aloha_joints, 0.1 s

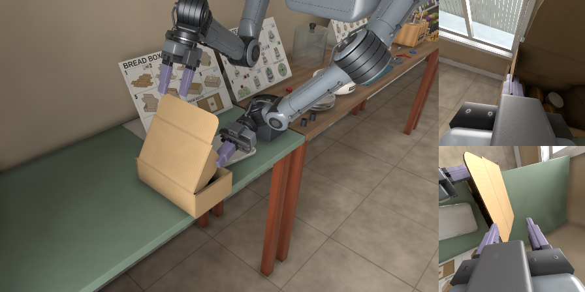R joints 27 -10 -7 100 -28 -107 -52, 587 -104 1105, 39 3 -92, 92 -6 39, 60. L joints 68 9 -134 84 33 -83 108, 559 40 932, 94 11 -33, 14 -99 6, 2. Torso joints 543. Camera 1133 603 1520, -59 -58 -56, -70 71 1
[1.182, 0.158, -2.346, 1.473, 0.573, -1.456, 1.888, 0.02, 0.467, -0.175, -0.122, 1.745, -0.490, -1.863, -0.903, 0.64, 0.543]

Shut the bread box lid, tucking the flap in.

[1.181, 0.156, -2.347, 1.471, 0.573, -1.458, 1.889, 0.00, 0.513, -0.151, -0.139, 1.627, -0.516, -1.812, -0.941, 0.64, 0.543]
